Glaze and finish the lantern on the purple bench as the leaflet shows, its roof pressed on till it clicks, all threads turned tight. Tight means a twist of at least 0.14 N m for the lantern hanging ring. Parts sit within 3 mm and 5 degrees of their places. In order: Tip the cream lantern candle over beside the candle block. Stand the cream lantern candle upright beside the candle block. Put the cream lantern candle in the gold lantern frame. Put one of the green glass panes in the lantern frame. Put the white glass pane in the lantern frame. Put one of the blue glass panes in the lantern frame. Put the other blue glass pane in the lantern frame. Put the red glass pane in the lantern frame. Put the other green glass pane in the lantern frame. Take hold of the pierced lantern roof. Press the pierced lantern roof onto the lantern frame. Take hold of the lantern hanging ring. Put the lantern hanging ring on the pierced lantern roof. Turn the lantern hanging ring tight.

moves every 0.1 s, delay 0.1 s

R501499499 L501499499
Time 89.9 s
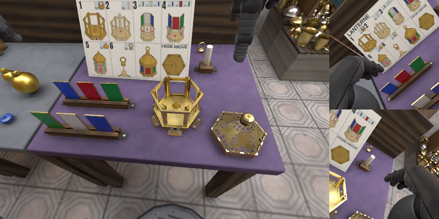C554 R532534311500600500524500597096t515488623i521606624m504606625r487607622l472604602e598497255 L432535303500600500476500403096t515512623i521394624m504394625r487393622l472396602e372525237 E514542

hold
L501498499500499499500
L500496500501498497500
L499494500502497495500
L499493500502496493500
L499492500502495491500
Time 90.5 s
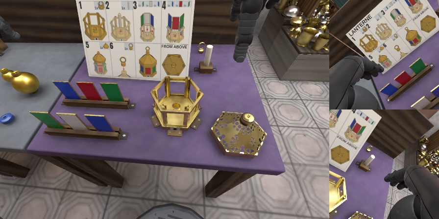C554 R532534311500600500524500597096t515488623i521606624m504606625r487607622l472604602e598497255 L431533303505600502479503402096t515512623i521394624m504394625r487393622l472396602e371527237 E514542

L499490500503494489500
L498489501503493487500e495520507
L499487501503493486500e495522510
L500485501503493484500e496522512
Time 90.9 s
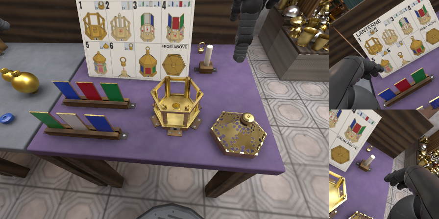C554 R532534311500600500524500597096t515488623i521606624m504606625r487607622l472604602e598497255 L431530304519598506487508401096t515512623i521394624m504394625r487393622l472396602e370532238 E514542

L501483501503493483500e497520512
L502481501503494482500e497521514
L503480501503494482500e499520519
L505478501502495481500e500518522
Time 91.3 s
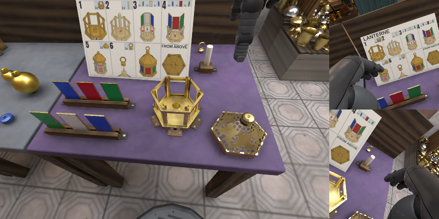C554 R532534311500600500524500597096t515488623i521606624m504606625r487607622l472604602e598497255 L432524305540591512499514401096t515512623i521394624m504394625r487393622l472396602e369541243 E514542

L507476501501496481500e502514524
L508473500501496481500e502510525
L510476499501497484500e504506526
L511487502500500493500e505502524
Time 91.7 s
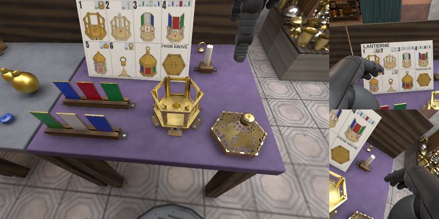C554 R532534311500600500524500597096t515488623i521606624m504606625r487607622l472604602e599497255 L434514306562577518510515402096t515512623i521394624m504394625r487393622l472396602e369547252 E514542

L511507506499504506500e505499519
L510521509498507516500e506498515
Re499499500 L509525508498508520500e504495513
L507524507498508520500e505494511
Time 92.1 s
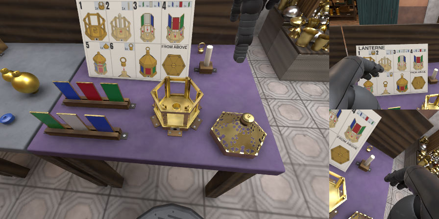C554 R532534311500600500524500597096t515488623i521606624m504606625r487607622l472604602e599497255 L438515308560579515506514401096t515512623i521394624m504394625r487393622l472396602e371548261 E514542

Re499501501 L506522505498508520500e504493511
L506521505498507520500e506492510
L504518503499507519500e505492508
L503516502498506518500e504491506
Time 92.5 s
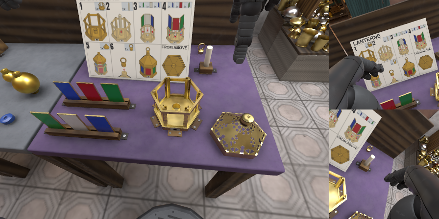C554 R532535311500600500524500597096t515488623i521606624m504606625r487607622l472604602e599497255 L440525310538592507492511401096t515512623i521394624m504394625r487393622l472396602e373545266 E514542

L501513501498506516500e503491505
L500511500499505515500e503492504
L499509499499504513500e503493504
L499507499499503511500e503493503
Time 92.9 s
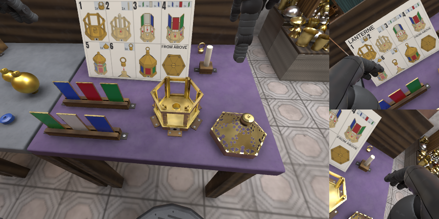C554 R532534311500600500524500597096t515488623i521606624m504606625r487607622l472604602e598497255 L439532311516599502481505402096t515512623i521394624m504394625r487393622l472396602e375541268 E514542

L499505500499503509500e502493501
L499504499499503507500e502495501
L500502499499502505500e501497501
L500501499
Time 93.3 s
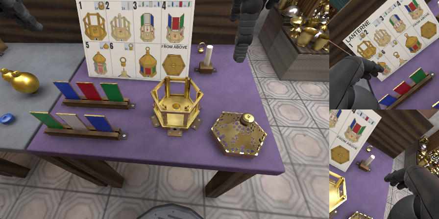C554 R532534311500600500524500597096t515488623i521606624m504606625r487607622l472604602e598497255 L438534311502600500476501403096t515512623i521394624m504394625r487393622l472396602e375538269 E514542

L501499499500500502500
hold
L501499498
hold
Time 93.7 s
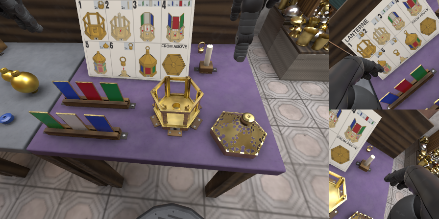C554 R532534311500600500524500597096t515488623i521606624m504606625r487607622l472604602e598497255 L438535311500600500476500403096t515512623i521394624m504394625r487393622l472396602e376537269 E514542

hold
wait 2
L502498498
hold
hold
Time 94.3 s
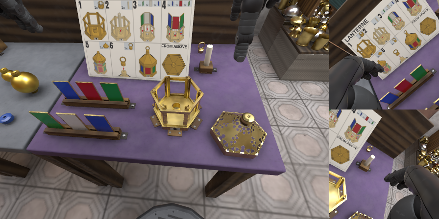C554 R532534311500600500524500597096t515488623i521606624m504606625r487607622l472604602e598497255 L438535311500600500476500403096t515512623i521394624m504394625r487393622l472396602e376537269 E514542

L501498498
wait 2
B499498505
B497491518
B495482535
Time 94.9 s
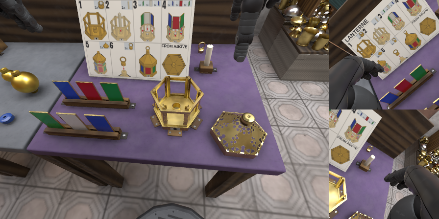C554 R532534311500600500524500597096t515488623i521606624m504606625r487607622l472604602e598497255 L438534311500600500476500403096t515512623i521394624m504394625r487393622l472396602e376537269 E514542

B493474551
L503497497501500500500 B492470560
B492469561
B493472556
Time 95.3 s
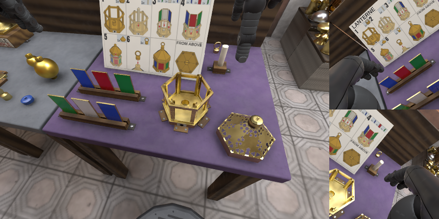C554 R532534310500600500524500597096t515488623i521606624m504606625r487607622l472604602e599497255 L438534310500600500476500403096t515512623i521394624m504394625r487393622l472396602e376537270 E514542

B494477546
B496486529
hold
hold
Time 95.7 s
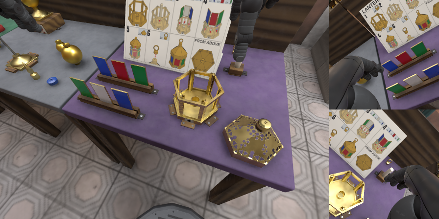C554 R532534311500600500524500597096t515488623i521606624m504606625r487607622l472604602e597497256 L437534311500600500476500403096t515512623i521394624m504394625r487393622l472396602e375538269 E514542

hold
hold
hold
hold
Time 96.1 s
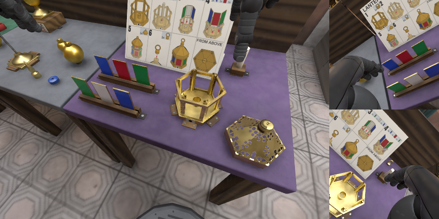C554 R532534311500600500524500597096t515488623i521606624m504606625r487607622l472604602e598497255 L438534311500600500476500403096t515512623i521394624m504394625r487393622l472396602e376537269 E514542

E492490
E478473
E466459
E469461
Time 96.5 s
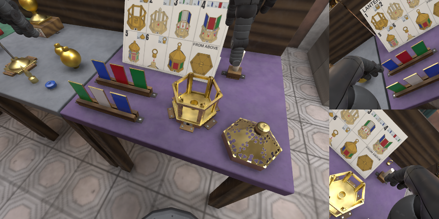C552 R529534311500600500521500598096t515488623i521606624m504606625r487607622l472604602e597497257 L435535308500600500479500402096t515512623i521394624m504394625r487393622l472396602e374538265 E513540

hold
hold
hold
hold
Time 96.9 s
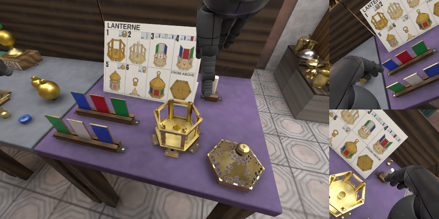C545 R521537312500600500511500599096t515488623i521606624m504606625r487607622l472604602e594500265 L427537299500600500489500401096t515512623i521394624m504394625r487393622l472396602e371540250 E507532

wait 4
Li501500500r500511501l500502501
Li502500500m501500500r500542494l502524507
Li502500500m502500500r502563467l506554496
Lr503551448l507561468
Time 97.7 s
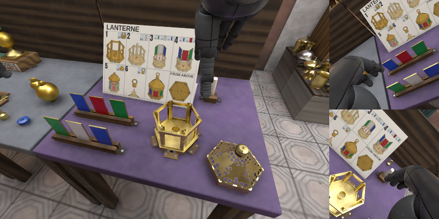C545 R521537312500600500511500599096t515488623i521606624m504606625r487607622l472604602e594500265 L427537299500600500490500401096t515512623i522395624m505394625r487423620l473411608e371540249 E506532

Lr502523457l505538455
Ll501511465
Ll500500486
Lr500500498l500499494
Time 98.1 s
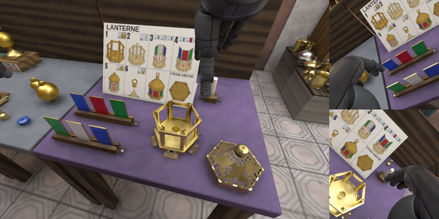C545 R521537312500600500511500599096t515488623i521606624m504606625r487607622l472604602e594500265 L427537299500600500490500401096t515512623i523394624m506394625r490460571l478462564e371540249 E506532

Lr500500498
Ri501500500r500489501l500498501 Lr500500498
Ri502500500m501500500r500458494l502476507 Lr500500498
Ri502500500m502500500r502437467l506446496 Lr500500498
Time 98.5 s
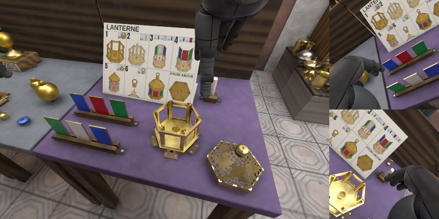C545 R521537312500600500511500599096t515488623i522605624m504606625r487599622l472602603e594500265 L427537299500600500490500401096t515512623i523394624m506394625r490461568l478461560e371540249 E506532

Rm502500500r503450448l507439468
Rr502477457l505462455 Lr500499499
Rl501489465
Rl500500486
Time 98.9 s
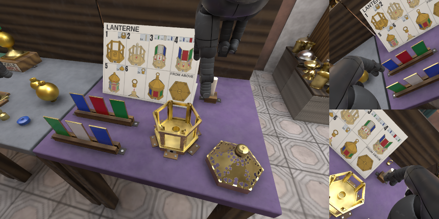C545 R521537312500600500511500599096t515488623i523606624m506606625r490540572l479538570e594500265 L427537299500600500490500401096t515512623i523394624m506394625r490460567l478461560e371540249 E506532

Ri501498501r500501495l500501494 Li501502501
R504502505t500506501i500491501m500494500 L502503505t500494501i500509501m500506500
R508507515500499500500t500511501i500486501m500488500 L504509515500501500500t500489501i500514501m500512500
R514514528t500511501i500488500m500488500 L506516528500502500500t500489501i500512500m500512500
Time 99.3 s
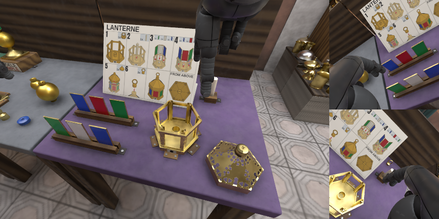C545 R522538315500600500510500599090t515494624i523596626m506600625r490540567l478539560e595501267 L428539302500600500489500401089t515506624i523404626m506400625r490460567l478461560e372541250 E506532

R519519539500498500500t500512500i500490500m500488500 L508522539500503500500t500488500i500510500m500512500
R522522546500498500500t500513500i500489500m500488500 L509527546500503500500t500487500i500511500m500512500
R522523547501497500500t500513500i500489500m500488500 L509528548501503500500t500488500i500511500m500512500
R522523547501497501500t500513500i500489500m500488500e507521512 L509528547501504500500t500487500i500511500m500512500
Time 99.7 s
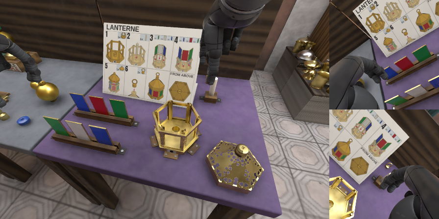C545 R528545329500600499508501600063t515507624i523584626m506586625r490540566l478539560e597507270 L430548317500600499486499401063t515493624i523416626m506414625r490460567l478461560e372541253 E506532

R522523546501497501500t500501500i500499500m500499500 L509527547501504500500t500489500i500512500m501512500e507499517
R523523546501498500500t501512499i500494499m500494499r500500498l501500498 L510527547501503500500t500490500i500512500m501512500
R522523546501498500500t500501500i500497500m500497500r500500499l501500500 L509527547501503500500t500491500i500511500m500512500
R522523547501498500500t500503500m500495500 L509528546501503500500t500491500i500506500m500505500
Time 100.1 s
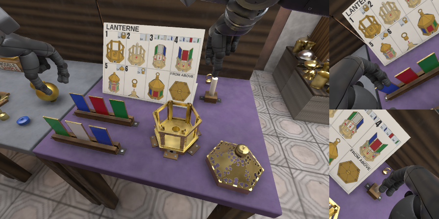C545 R538556351500600499504501600042t516519624i523575625m506577625r490540565l479539559e599518277 L434561338500600499480499402032t515478624i523433626m507431625r490460567l478461560e377541264 E506532

R522523547501497500500t500508499i500496499m500496499l501500500 L508525543502503500500t500492500i500504500m500505500
R522523547501497500500t501524495i499488498m500489497r500500498l500500498 L507520534502502500500t500495499i500505499m500504499r500500499l501500499
R522522546501497500500t500503500i500498500m500498500r500500501l500500499 L505513524501502500500t502483495i499510497m499512496r500500497l501500497
R519524541t499492501i501504501m500502501r500500501l500500501 L503507513t500497499i500501499m500502499r500500499l501500500
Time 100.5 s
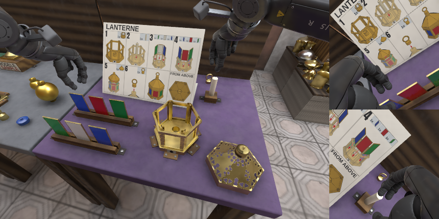C545 R545565368500600499500501600021t516532622i523567624m506570623r490540565l479539558e597525282 L436569352500600499477499403018t515470624i523438625m506436625r490460566l479461560e380542270 E506532

R516528534501499500500 L502502505t501489497i499503499m500504499r500500498l500500499
R511528523501499500500 Lt499508503i501494502m500495503r500500501l500500501
R506523512 Lr500500501l500500501
R503514503 Lm500496501
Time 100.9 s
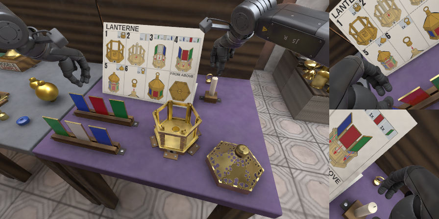C545 R551576380500600499498501600039t514520624i524574625m506574625r490540566l479539560e592533287 L437571354500600500476500403011t516465623i523439625m506439625r490460565l479461559e382543272 E506532

R501506499
hold
R500499499
hold
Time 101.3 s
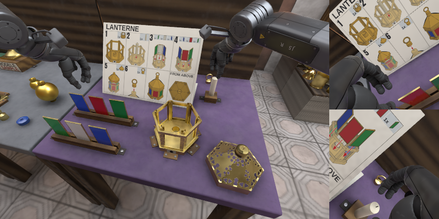C545 R551579381500600500498500600039t514519624i524574625m506574625r490540566l479539560e592536288 L437571354500600500476500403019t515470625i524436626m506436625r490460566l479461560e382543272 E506532

R501500499
R502507500500500501500
R502515500t501503500i500497500m500497500
R502521500t501505500i500495500m500496500
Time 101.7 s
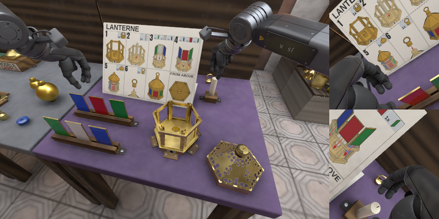C545 R551582381500600500498500600038t515520624i524573625m506573625r490540566l479539560e592537288 L437571354500600500476500403019t515471625i524436626m506436625r490460566l479461560e382543272 E506532

R501522499501499500500i500495500m500496500
R501518499t500504500i500495500m500496500
R500511499t500503500i500495500m500496500
R500505499t500503500i500495500m500496500
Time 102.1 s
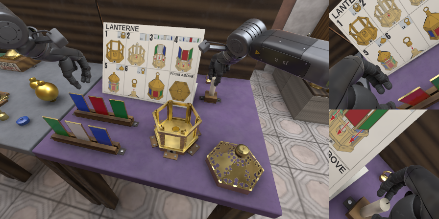C545 R552589381500600500497500600028t515525624i524567625m506569625r490540566l479539560e593540288 L437571354500600500476500403019t515471625i524436626m506436625r490460566l479461560e382543272 E506532

Rt500503500i500495500m500496500
Rt500503500i500495500m500496500
Rt500503500i500495500m500496500
Rt500504500i500494500m500496500
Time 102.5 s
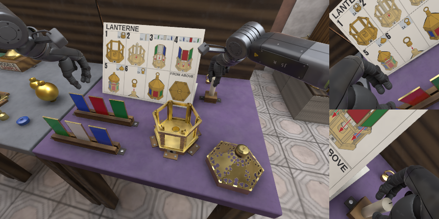C545 R551590381500600500497500600018t515529624i524560626m506563625r490540566l479539560e593541288 L437571354500600500476500403019t515471625i524436626m506436625r490460566l479461560e382543272 E506532

Ri499494500m500496500
Rt500501500i499499500m501500500
Rt500509497i499496498m500497498r500500499l500500499
Rt501518495i498493497m500494497r500500497l500500497
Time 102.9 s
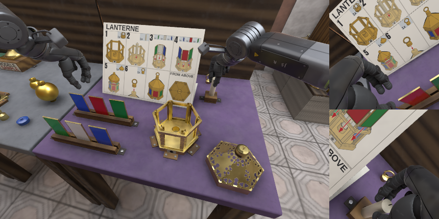C545 R551590381500600500497500600016t515529624i524558626m506562625r490540566l479539560e593541288 L437571354500600500476500403019t515471625i524436626m506436625r490460566l479461560e382543272 E506532

Rt502521493i498490496m499491496l501500497
Rr500500497
Rt502520493i498489496m499489496r500500497l501501497
R501498498m500489496
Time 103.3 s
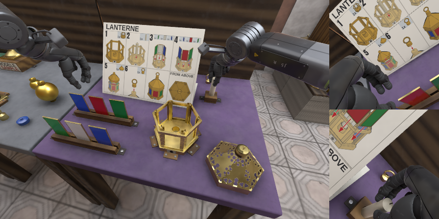C545 R551590381500600500497500600013t515532624i524558626m506562625r490540563l479539557e593541288 L437571354500600500476500403019t515471625i524436626m506436625r490460566l479461560e382543272 E506532

R501497498r500500497l500500498
R502497498r500500497l500500498
hold
Rr500501497l500501498
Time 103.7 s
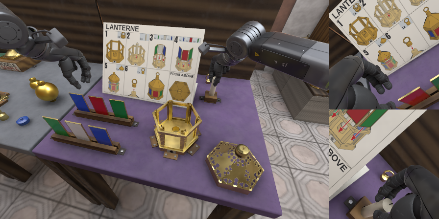C545 R552590381500600500497500600013t515531624i524557625m506561625r490540559l479540553e594541288 L437571354500600500476500403019t515471625i524436626m506436625r490460566l479461560e382543272 E506532

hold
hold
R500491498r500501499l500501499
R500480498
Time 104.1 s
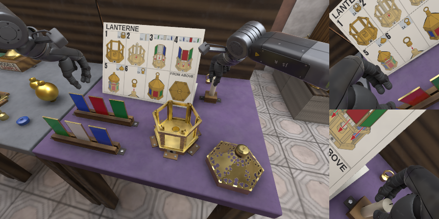C545 R552590381500600500497500600013t515531624i524557625m506561625r490541557l478541552e594541288 L437571354500600500476500403019t515471625i524436626m506436625r490460566l479461560e382543272 E506532

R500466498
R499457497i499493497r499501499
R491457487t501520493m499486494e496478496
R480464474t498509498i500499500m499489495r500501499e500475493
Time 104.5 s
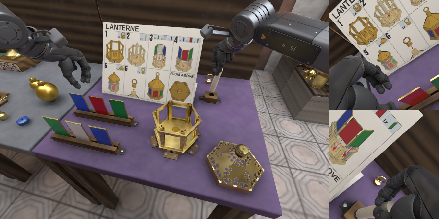C545 R551577380500600501497499600000t517541621i523550623m506556623r490542556l478542551e593536288 L437571354500600500476500403019t515471625i524436626m506436625r490460566l479461560e382543272 E506532

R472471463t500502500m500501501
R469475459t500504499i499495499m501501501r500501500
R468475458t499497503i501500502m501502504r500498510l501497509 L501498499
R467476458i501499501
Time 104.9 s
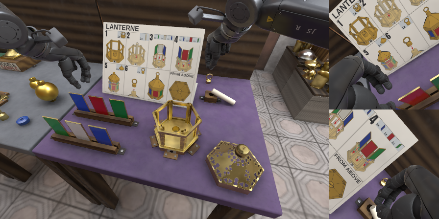C545 R540565366500600501497499600000t516542622i523551624m506552622r490543556l478541551e594526284 L437570354500600500476500403019t515471625i524436626m506436625r490460566l479461560e382543272 E506532

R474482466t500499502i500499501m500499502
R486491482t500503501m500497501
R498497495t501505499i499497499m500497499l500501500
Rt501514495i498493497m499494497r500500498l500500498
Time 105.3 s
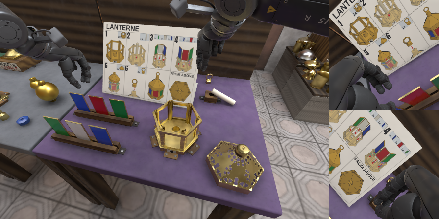C545 R531559356500600501498499600000t515541625i524551626m506552626r490541566l479539560e594520281 L437570354500600500476500403019t515471625i524436626m506436625r490460566l479461560e382543272 E506532

R501499499500500500500t502515494i498493497m499493496r500500497l501500497
Rt502512496i499495498m500496498r500500498l501500498
Rt501503499i500505501m500494496r500500499
Rt500483503i501523504m499488482
